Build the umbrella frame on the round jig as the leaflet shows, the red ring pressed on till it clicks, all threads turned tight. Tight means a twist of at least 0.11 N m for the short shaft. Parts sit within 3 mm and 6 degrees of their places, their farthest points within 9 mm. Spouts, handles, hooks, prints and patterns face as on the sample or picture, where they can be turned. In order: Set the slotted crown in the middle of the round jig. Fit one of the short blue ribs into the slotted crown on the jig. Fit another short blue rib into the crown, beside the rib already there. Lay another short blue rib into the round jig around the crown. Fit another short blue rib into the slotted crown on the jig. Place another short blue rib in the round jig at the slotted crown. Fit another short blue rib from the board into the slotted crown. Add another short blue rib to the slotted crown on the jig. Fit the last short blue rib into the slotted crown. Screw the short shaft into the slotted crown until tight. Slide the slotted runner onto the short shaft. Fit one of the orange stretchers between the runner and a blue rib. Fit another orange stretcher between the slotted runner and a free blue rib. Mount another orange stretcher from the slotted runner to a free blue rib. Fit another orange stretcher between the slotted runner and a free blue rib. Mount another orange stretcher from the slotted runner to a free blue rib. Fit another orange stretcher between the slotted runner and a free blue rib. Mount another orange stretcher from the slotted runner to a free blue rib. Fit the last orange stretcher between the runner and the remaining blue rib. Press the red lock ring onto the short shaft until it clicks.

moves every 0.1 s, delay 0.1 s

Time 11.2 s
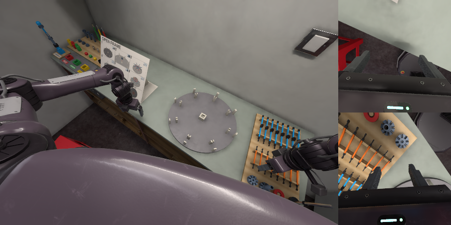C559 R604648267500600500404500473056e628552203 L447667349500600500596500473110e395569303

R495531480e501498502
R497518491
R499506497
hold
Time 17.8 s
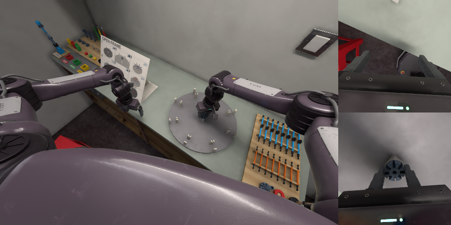C559 R553669344500600501401500485043e589566287 L447667348500600500596500473110e396569303

hold
hold
hold
R500495499
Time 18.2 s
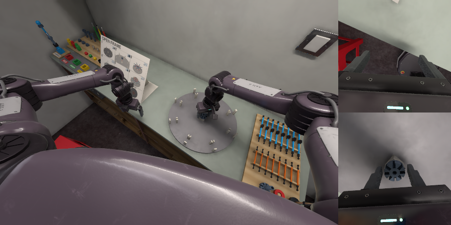C559 R553670344500600501401500485056e589566287 L447667348500600500596500473110e396569302

R500489498
R505483497501501501500
R513481495501503501500
R526485491502506500464
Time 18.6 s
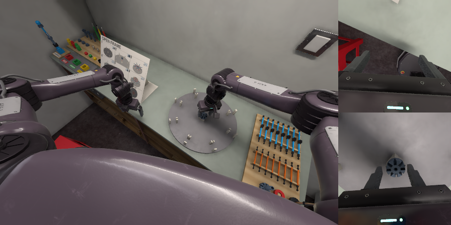C559 R555665343499600502401500486056e592564286 L447667348500600500596500473110e396569302

R542492487504510500500e535493477
R555498483505513500500e540493470
R562499481505515500500
R564498480506515500500
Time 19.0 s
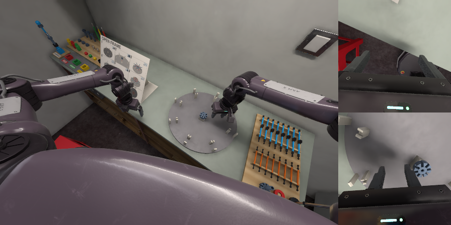C559 R574662338500600508400500502036e607561276 L447667348500600500596500473110e396569302

R565497480506515500500
R565498480505515499500
R565498480505515498500e521494463
R564498481506515498500e517493466
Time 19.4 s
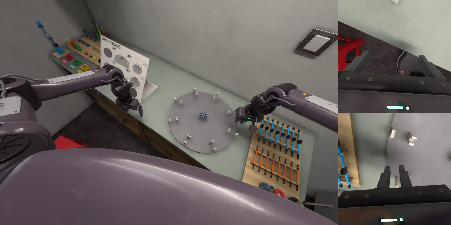C559 R602661329504599516403500525020e621560258 L447666348500600500596500473110e395569303

R563498481506514498500e514495466
R555504483505513498500e508501476
R542513487503511498500e503504488
R526515492502507499500
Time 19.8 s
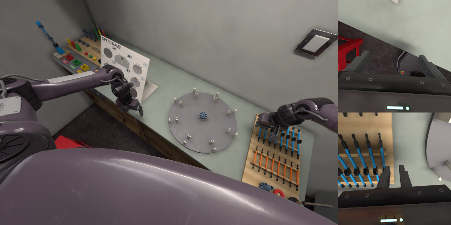C559 R628663322511597522411500545020e628558243 L447667348500600500596500473110e395569303

R512511496
R503505498501501499500
hold
hold
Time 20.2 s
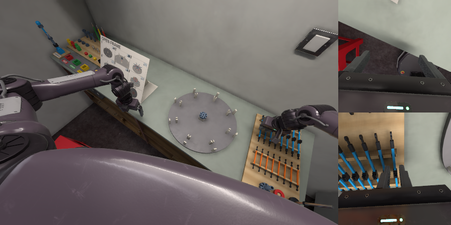C559 R633667320513597523413500549020e628559241 L447667348500600500596500473110e395569303

hold
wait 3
R499499500
R498499500
hold
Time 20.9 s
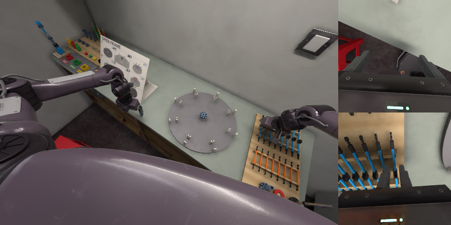C559 R633667320513596523413500549020e628559241 L447666348500600500596500473110e395569303

hold
hold
R501502499
R501506499
R501513499
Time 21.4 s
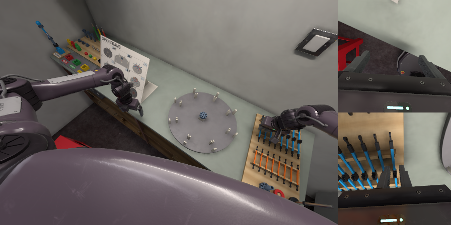C559 R633667321513596523413500549020e628559241 L447666348500600500596500473110e395569303

R500517499
R500513498
R500507499500500500480
R500502499
